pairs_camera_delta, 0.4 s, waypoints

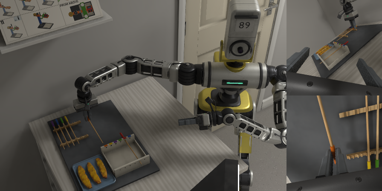R -278 112 1779, 1 78 62, -88 30 -36, 8. L 169 119 1580, -99 12 9, 10 1 100, 110. Base. Camera 1258, -4 -78 -63

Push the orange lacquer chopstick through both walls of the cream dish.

R: position x=+72 y=+81 z=-92 rotation rx=+0.8 ry=+1.2 rz=-1.5 grip=-8 | L: position x=+0 y=+0 z=+0 | base forward=+0 left=+0 turn_left=+0.0
